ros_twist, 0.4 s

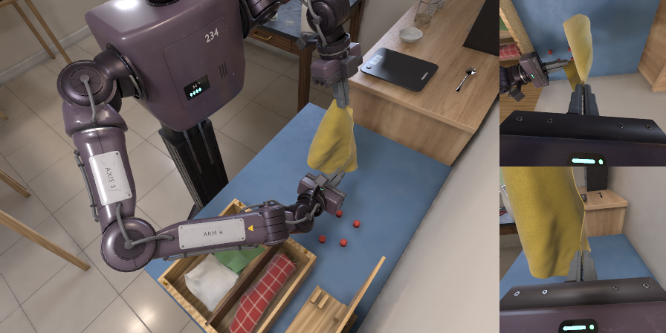R 431 155 199, -10 96 -26, 99 10 0, 2. L 368 213 386, 32 2 -95, 9 100 5, 2. Base. Camera 651 -292 901, -48 34 -80, 69 72 -10

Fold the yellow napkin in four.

right_twist: {linear: {x: 0.002, y: -0.058, z: 0.014}, angular: {x: -0.47, y: -0.04, z: -0.01}}
right_gripper: {position: 0.000}
left_twist: {linear: {x: 0.004, y: 0.025, z: -0.023}, angular: {x: 0.08, y: 0.10, z: -0.49}}
left_gripper: {position: 0.004}
cmd_vel: {linear: {x: 0.000, y: 0.000}, angular: {z: 0.000}}
